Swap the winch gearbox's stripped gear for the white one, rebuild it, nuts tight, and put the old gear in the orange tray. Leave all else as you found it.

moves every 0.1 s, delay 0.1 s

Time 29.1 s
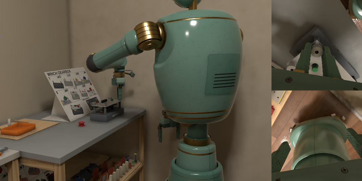C509 R548633644501600500588499547110e615567619 L476577667500600500521500402021e451520599

hold
hold
L500500500500501500500
L500500500500505500500
L500499500500525500500
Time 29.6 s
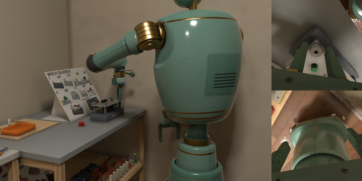C509 R548633644501600500588499547110e615567619 L476577667500600500521500402034e451520599

L500499500500547500500
L501500500500557500500
L501500500500559500500
L500500499500560500500e503508499
L500499499500560500500
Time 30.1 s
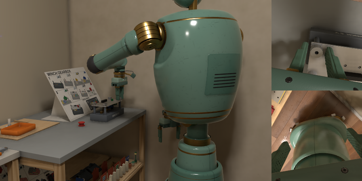C509 R548633644501600500588499547110e615567619 L476577667500600500435500424034e452522598

L501499500500559500500
L501500500500559500500
L500500500500559500500
L500499500500559500500e504508499
L500500499500560500500
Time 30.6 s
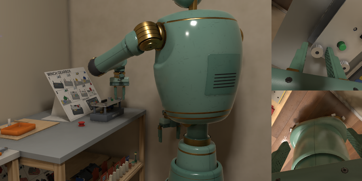C509 R548633644501600500588499547110e615568619 L476577667500600500401500515034e453525598

L500500499500560500500
L500499500500559501500
L501500500501559501500
L501500500501559500500
L500499500500559500500e505507499
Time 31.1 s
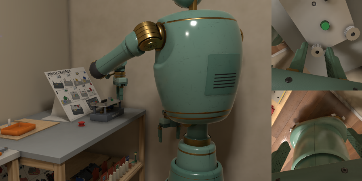C509 R548633644501600500588499547110e615568619 L477577667500600500481500598034e455528598

L500500500500559500500
L500500500500560500500
L500500499500560501500
L500500499500559501500
L500499500500559500500e505506499
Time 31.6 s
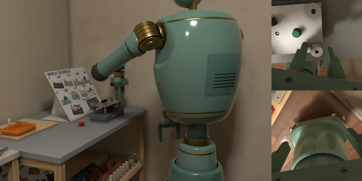C509 R548633644501600500588499547110e615567619 L476577667500600500573500568034e457531597

L500499500500555500466
L501500500500534500500
L501500500500512500500
hold
L501500500500496500500
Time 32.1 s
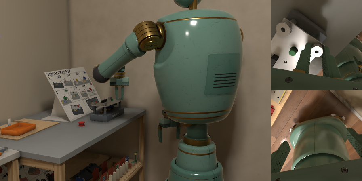C509 R548633644501600500588499547110e615567619 L476577667500600500600500499021e459532597

L501500500500475500500
L501500500500452500500
L501500500500442500500
L501500500500441500500e497498500
L501500500500441500500
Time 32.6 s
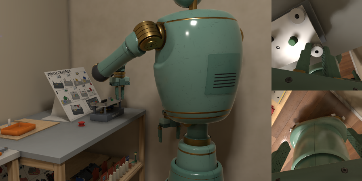C509 R548633644501600500588499547110e615567619 L476577667500600500584500555021e457531598

L501500500500440500500
L500500499500440500500
L500500499500441500500
L500500499500441500500e498497499
L501500499500441500500
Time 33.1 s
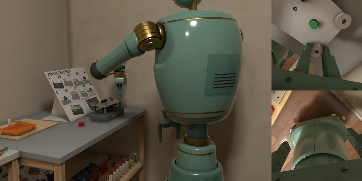C509 R548633644501600500588499547110e615568619 L476577667500600500487500599021e455528598

L501500499500441500500
L501500499500440500500
L501500499500440500500
L501500499500441500500
L501500498500441500500e498497500
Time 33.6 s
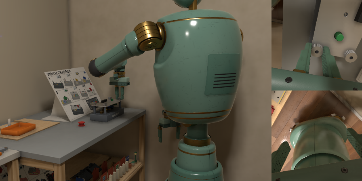C509 R548633644501600500588499547110e615567619 L476577668500600500405500531021e454525598

L501500498500441500500
L501500498500441500500
L501500498500441499500
L502500498500440499500
L502500499500440500500
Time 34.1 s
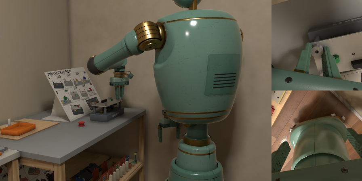C509 R548633644501600500588499547110e615567619 L476577667500600500430500428021e452522598

L502500499500441499500e499497501
L502500499500445499500
L502500499500466499500
L502500499500488500500
hold
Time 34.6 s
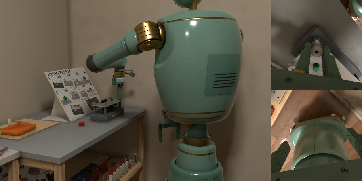C509 R548633644501600500588499547110e615567619 L476577667500600500519500402021e451520599

hold
L502500499500501499513
hold
L500499499500500500500
L500499500
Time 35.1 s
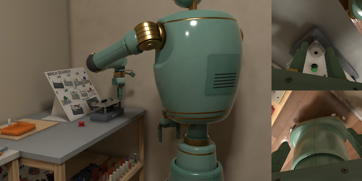C509 R548633644501600500588499547110e615567619 L477577667500600500521500402034e451520599

L500499500500504500500
L500500500500525500500
L500500500500548500500
L501499500500558500500
L500499500500559500500
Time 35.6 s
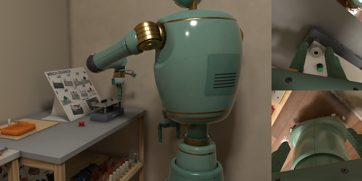C509 R548633644501600500588499547110e615567619 L476577667500600500485500401034e452520599

L500500499500559500500e504509499
L501500499500559500500
L501500500500559500500
L500500500500560500500
L500499500500560500500
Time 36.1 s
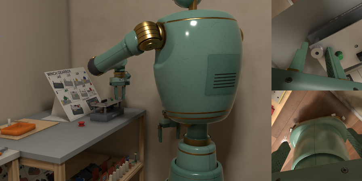C509 R548633644501600500588499547110e615567619 L477577667500600500405500470034e453524598

L500500500501559500500
L501500500501559500500
L501500499500559501500e504508499
L500499499500559501500
L500500500500559500500
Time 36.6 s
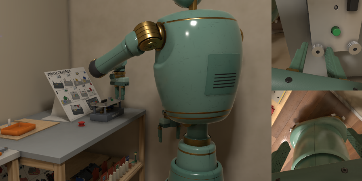C509 R548633644501600500588499547110e615568619 L477577667500600500432500573034e455527598

L500499500500560500500
L500500500500560500500
L500500500500559500500e505507499
L500500500500559500500
L500499500501559500500
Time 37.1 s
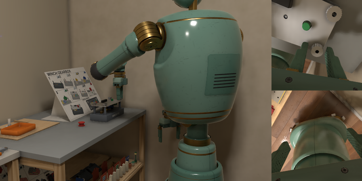C509 R548633644501600500588499547110e615568619 L477577667500600500536500593034e456530598

L500500499501559500500
L501500499500560500500
L501499500500556501466e505506500
L500499500500534500500
L500500500500512500500
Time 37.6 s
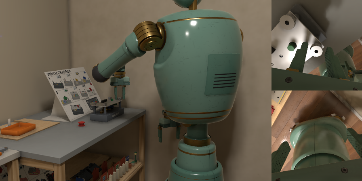C509 R548633644501600500588499547110e615567619 L476577667500600500600501504021e459533597

hold
L501500500500495500500
L501500500500474500500
L501500500500453500500
L501500500500443500500
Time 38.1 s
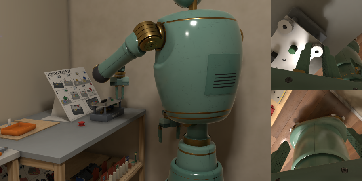C509 R548633644501600500588499547110e615567619 L476577667500600500597500525021e458531598

L501500500500441500500e497497500
L501500500500440500500
L501500500500440500500
L501500500500441500500
L500500499500441500500e498496499
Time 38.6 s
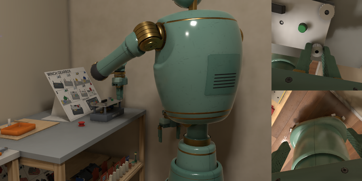C509 R548633644501600500588499547110e615568619 L477577667500600500520500598021e456528598

L500500499500441500500
L501500499500441500500
L501500499500440500500
L501500499500440500500
L501500499500441500500
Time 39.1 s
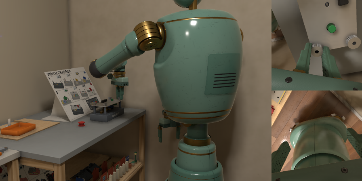C509 R548633644501600500588499547110e615567619 L476577667500600500421500561021e454525598

L501500498500441500500e498497500
L501500498500441500500
L501500498500441500500
L501500498500440499500
L502500498500440499500
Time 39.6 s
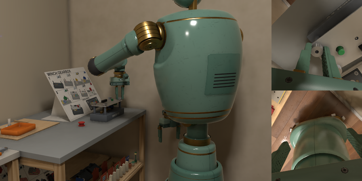C509 R548633644501600500588499547110e615567619 L476577667499600500406500466021e453523598

L502500498499441499500
L502500498500441499500e498497501
L502500499500441500500
L502500499500445499500
L502500499500465499500
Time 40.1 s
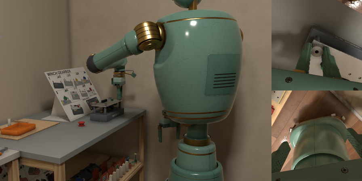C509 R548633644501600500588499547110e615568619 L476577667499600500490500400021e451520599

hold
hold
hold
L502500499500500500513
hold
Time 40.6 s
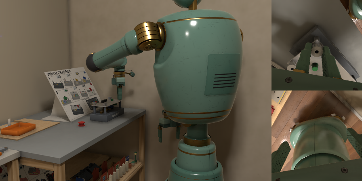C509 R548633644501600500588499547110e615568619 L476577667500600500521500402021e451519599

hold
L500499500
L500499500500514500500
L500499500500538500500
L501500499500554500500
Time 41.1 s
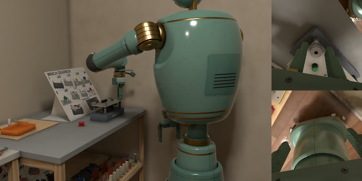C509 R548633644501600500588499547110e615568619 L477577667500600500514500401034e451519599

L501500499500558500500e504508499
L500499500500559500500
L500500500500559500500
L500500500500560500500
L501500500500560500500
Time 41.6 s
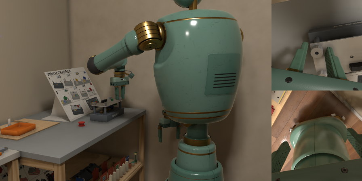C509 R548633644501600500588499547110e615567619 L477577667500600500420500440034e452522598

L501500500500559501500e504508500
L500499500500559501500
L500500499500559500500
L500500499500559500500
L500500500500559500500
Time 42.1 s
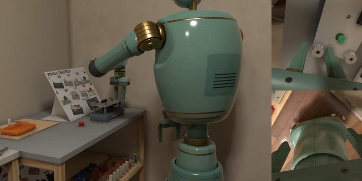C509 R548633644501600500588499547110e615568619 L477577667500600500411500546034e454526598

L500499500500559500500e505507500
L501499500500559500500
L501499500500560500500
L500500499500560500500
L500500500501559500500
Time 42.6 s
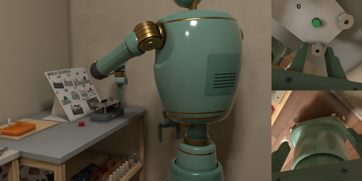C509 R548633644501600500588499547110e615567619 L477577667500600499515501599034e456529598

L500500500501559500500
L500499500500559501500e505508499
L500500499500559501500
L500500500500559500500
L500499500500559500500
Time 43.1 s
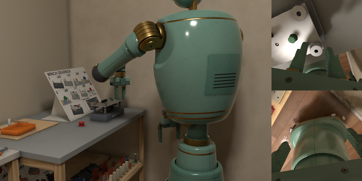C509 R548633644501600500588499547110e615568619 L477577667500600500595500530034e458532598

L500500500500559500500
L501500500500559500500e506507499
L500500499500559500500
L500499499500546500500
L500499500500523500500
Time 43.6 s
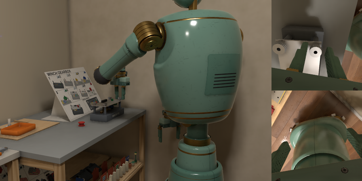C509 R548633644501600500588499547110e615567619 L477577667500600500577500436034e460535597

hold
hold
hold
L500500500500499500466
hold
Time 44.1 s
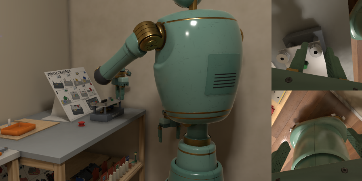C509 R548633644501600500588499547110e615567619 L477577667500600500562500422034e460535597

hold
L501500499
L501500499500487500500
L501500499500463500500
L501500499500446500500
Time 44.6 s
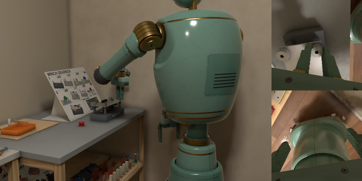C509 R548633644501600500588499547110e615567619 L477577667500600500574500432021e460534597

L501500499500441500500e497497500
L501500499500440500500
L501500499500440500500
L501500499500440500500
L502500499500441500500e498497500
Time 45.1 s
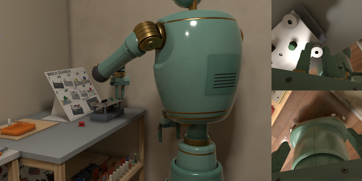C509 R548633644501600500588499547110e615568619 L477577667500600500594500535021e458532598

L502500499500441500500
L502500499500440500500
L502500499500440500500
L502500499500440500500
L502500499500440499500e498497500
